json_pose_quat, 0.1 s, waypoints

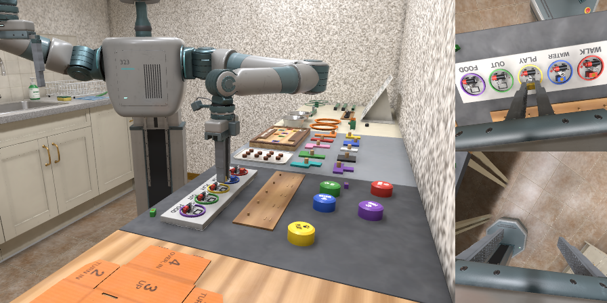R 441 -279 316, 0 0 -100, 0 -100 0, 128. L 519 308 61, 0 1 -100, -92 39 0, 19. Base. Camera 1416 322 387, -96 0 -27, 0 100 0
{"right": {"position": [0.441, -0.279, 0.316], "rotation": [0.001, -1.000, 0.000, 0.001], "gripper": 0.128}, "left": {"position": [0.519, 0.308, 0.061], "rotation": [0.003, -0.554, 0.832, 0.002], "gripper": 0.019}, "base": [0.000, 0.000, 0.000]}

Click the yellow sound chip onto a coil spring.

{"right": {"position": [0.441, -0.279, 0.315]}, "left": {"position": [0.519, 0.308, 0.036], "rotation": [0.000, -0.551, 0.835, 0.001], "gripper": 0.000}}
